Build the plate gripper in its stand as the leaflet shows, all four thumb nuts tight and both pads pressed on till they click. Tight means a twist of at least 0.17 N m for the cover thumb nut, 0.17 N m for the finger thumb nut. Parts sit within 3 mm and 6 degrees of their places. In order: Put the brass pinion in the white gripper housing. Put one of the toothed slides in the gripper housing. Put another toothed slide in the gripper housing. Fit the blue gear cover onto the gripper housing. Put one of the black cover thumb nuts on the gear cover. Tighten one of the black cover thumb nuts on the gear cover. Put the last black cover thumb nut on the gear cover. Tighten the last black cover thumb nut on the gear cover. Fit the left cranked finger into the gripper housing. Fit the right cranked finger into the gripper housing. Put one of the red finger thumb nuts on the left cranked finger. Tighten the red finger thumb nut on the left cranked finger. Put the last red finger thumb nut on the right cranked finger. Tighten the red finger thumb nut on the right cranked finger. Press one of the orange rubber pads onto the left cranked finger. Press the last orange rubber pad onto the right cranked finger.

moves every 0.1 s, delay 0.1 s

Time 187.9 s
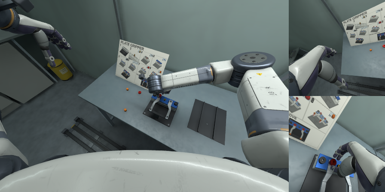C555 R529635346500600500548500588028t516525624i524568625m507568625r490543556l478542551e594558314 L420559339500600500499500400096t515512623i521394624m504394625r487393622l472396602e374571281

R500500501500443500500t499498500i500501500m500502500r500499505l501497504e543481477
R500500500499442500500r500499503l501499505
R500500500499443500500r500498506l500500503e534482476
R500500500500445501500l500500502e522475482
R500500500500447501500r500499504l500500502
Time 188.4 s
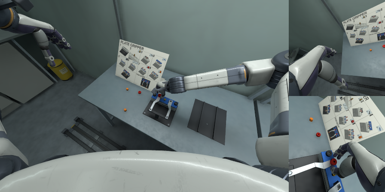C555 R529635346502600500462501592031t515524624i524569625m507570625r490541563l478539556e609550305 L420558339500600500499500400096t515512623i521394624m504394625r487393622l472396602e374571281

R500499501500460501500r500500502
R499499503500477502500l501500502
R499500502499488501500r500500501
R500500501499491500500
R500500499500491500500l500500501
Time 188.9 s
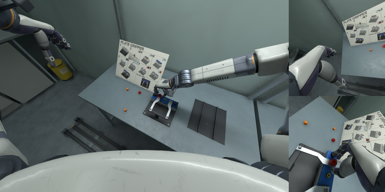C555 R529635346501600500420501560031t515524624i524569625m507570625r490540566l479539559e606535304 L420559339500600500499500400096t515512623i521394624m504394625r487393622l472396602e374571280

R500500500500491500500e481478505
R501500501500491500500e488487503
R500499502500491500500
R500500501500491500500
R500500499500490500500
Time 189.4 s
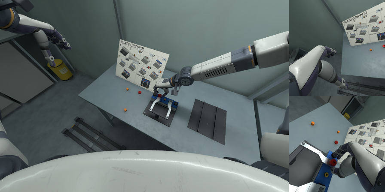C555 R529634346501600500412500548031t515524624i524569625m507570625r490540566l478539560e602530306 L420559339500600500499500400096t515512623i521394624m504394625r487393622l472396602e375571281

R501501499500490500500
R500500500500488500500
R499500500500480500500e519546493
R499500500500470500500e516556494
R501501500499463500500e506555497
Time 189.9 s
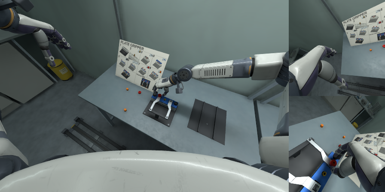C555 R529634346501600500403501523031t515524624i524569625m507570625r490540566l478539560e612546303 L420559339500600500499500400096t515512623i521394624m504394625r487393622l472396602e375571281

R501500501500455500500
R500500500500448500500
R498500500500444500500e462514525
R498500499499442500500
R499502500499442499500e452503525
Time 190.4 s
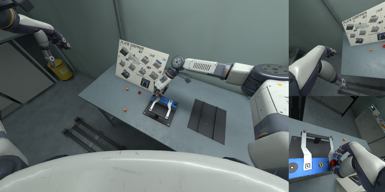C555 R529635346500600501418500443031t515524624i524569625m507570625r490540566l478539560e605565308 L420559339500600500499500400096t515512623i521394624m504394625r487393622l472396602e374571281

R500504500500444499500
R500507501500462499500
R500509500500483499500
R500508500
hold
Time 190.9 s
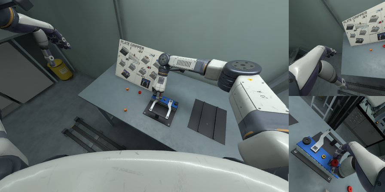C555 R529637346500600500468499405031t515524624i524569625m507570625r490540566l478539560e587567316 L420558339500600500499500400096t515512623i521394624m504394625r487393622l472396602e375571281

hold
hold
hold
R500499501
R500499502
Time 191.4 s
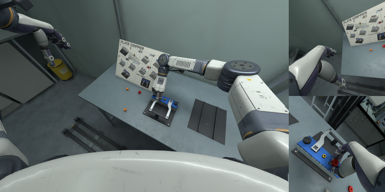C555 R529638346500600500468500405031t515524624i524569625m507570625r490540566l478539560e587567316 L420558339500600500499500400096t515512623i521394624m504394625r487393622l472396602e375571281

R500499502
hold
hold
Rt500505500i500495500m500495500
hold
Ri500495500m500495500
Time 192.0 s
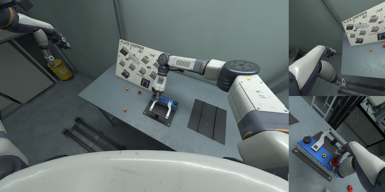C555 R529637346500600500468500405026t515526624i524567625m507567625r490540566l478539560e586567316 L420558339500600500499500400096t515512623i521394624m504394625r487393622l472396602e375571281

Rt500504500i500495500m500495500
Rt500499500i500495500m500495500
Rt499500500i499499500m500499500
Rt500506499i499498499m500498499r500500499l501500499
Rt501513497i499497499m499497498r500500497l501500497
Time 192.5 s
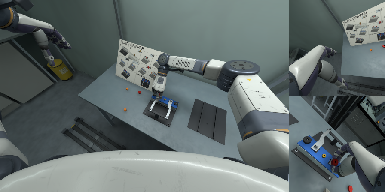C555 R529637346500600500468500405021t515526625i524563626m507563626r490540566l478539560e586567316 L420558339500600500499500400096t515512623i521394624m504394625r487393622l472396602e375571281

Rt502516495i499494498m499495497
Rt501514496r500500497l501500497
R500500499501512500500t501514496i499492497m500493497r500500497l501500498e510497497
R500501499501533500500m500493498l500500498
R500500499501550500500r500500497l500500498e543498481
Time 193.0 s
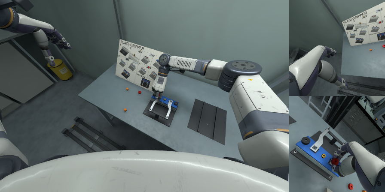C555 R529638346501600501450501413017t514530624i524562625m506562625r490540561l479539555e591567314 L420559339500600500499500400096t515512623i521394624m504394625r487393622l472396602e375571281

R500500498500556501500i498493498l500500498
R500500499500557501500t503514496r500501497l500501498e546493474
R500501499500558501500
R500500499501552501500e533482478
R500500499501543501500r500501498l500501498e521476486
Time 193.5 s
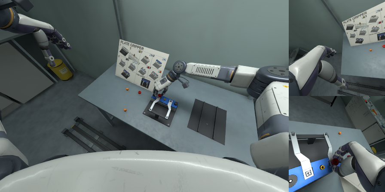C555 R529638346501600500401501484017t514530624i523562625m506562625r490541558l479540553e609564305 L420558339500600500499500400096t515512623i521394624m504394625r487393622l472396602e374571281

R500500500501535501500
R500501500500532500500e503470498
R500500500500529500500i499493498r499501499l500501500
R500500500500525500500e492470505
R500501499500523501500
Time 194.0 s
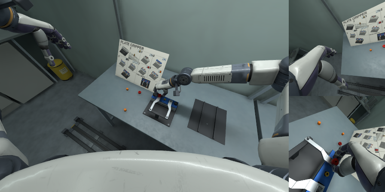C555 R529638346501600501409501541017t514530624i524562625m506562625r490542556l478542551e614551302 L420558339500600500499500400096t515512623i521394624m504394625r487393622l472396602e375571281

R500501499500523501500
R500501499500525500500e508518495
R500501500499532500500
R500501500500541500500
R501501500500549500500e493532505
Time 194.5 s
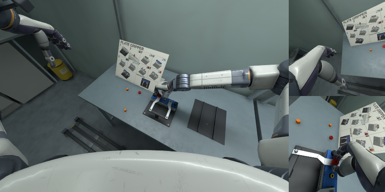C555 R528638346500600500437500578017t513530624i524562625m506562625r489542556l478542551e614554301 L420559339500600500499500400096t515512623i521394624m504394625r487393622l472396602e374571280

R501500500501555500500
R500500500500558500500e467523522
R500501500500558499500
R500501500500558499500e455521524
R500500500500558499500
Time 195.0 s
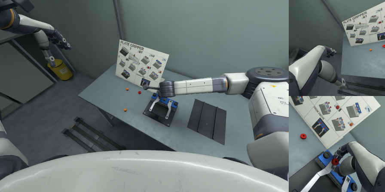C555 R529638346499600501526499596017t514530624i524562625m506562625r489542556l478542551e604567307 L420559339500600500499500400096t515512623i521394624m504394625r487393622l472396602e374571281

R500501499499558499500t504514496r500501500e455517518
R500501498499558499500e456501518
R500500498499547499500e465490515
R500500499499526499500
hold
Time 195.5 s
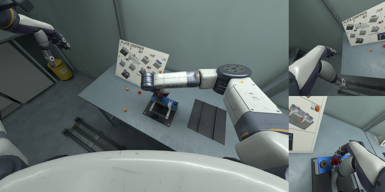C555 R529638346500600501592499539017t515530624i524562625m506562625r490543556l478542551e584571316 L420559339500600500499500400096t515512623i521394624m504394625r487393622l472396602e375571280

R501500499
hold
hold
hold
R500499500t501507499i499496499m500497499e498492502
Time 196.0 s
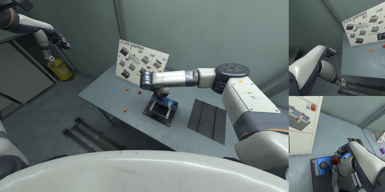C555 R529638346500600501593499537017t515530624i524562625m506562625r490543556l478542551e582571317 L420559339500600500499500400096t515512623i521394624m504394625r487393622l472396602e374571281

R500496500500496500500t500499500i500499500m500499500e499484503
R500492500500478500500t500498500i500502500m500502500e509473501
R500489501500457500500t500496500i500504500m500504500e525471495
R501490501500445500500t500496500i500507500m500508500r500499502l500499501
R501496500499443500500r500500504l501498505
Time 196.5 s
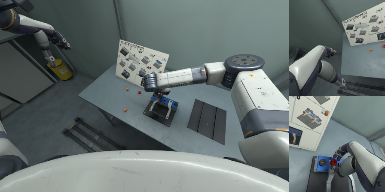C555 R529636346500600501572499570024t515526624i524566625m506565625r490543556l478542551e586562317 L420559339500600500499500400096t515512623i521394624m504394625r487393622l472396602e375571280

R501500500500443500500t500498500i500503500m500504500r500499504l500499503
R500500501500442500500l501498504
R500500500500442500500r500497504l501498503e542483474
R500500500500443500500
R500499500500445501500r500498503l500500502e523477481
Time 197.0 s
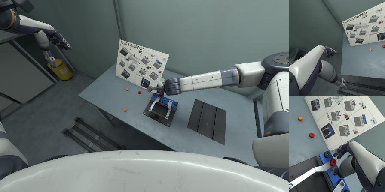C555 R529635346502600500471500596031t515524624i524570625m506570625r490540563l479538557e610552305 L420559339500600500499500400096t515512623i521394624m504394625r487393622l472396602e374571281

R500499500499448501500r500500502
R500499501500461501500l500500501e495466499
R499499503501476501500r500501501l501500501
R499500501500486501500r500501501
R500500500499489501500
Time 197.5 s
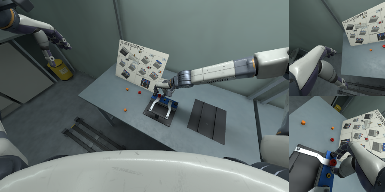C555 R529635346501600501422500562031t515524624i524570625m506570625r490540565l479539559e609538304 L420559339500600500499500400096t515512623i521394624m504394625r487393622l472396602e375571280

R500500500499490500500
R501500501500490500500e480478506
R501500501500490500500e489488503
R500500501500490500500
R499500501500490500500
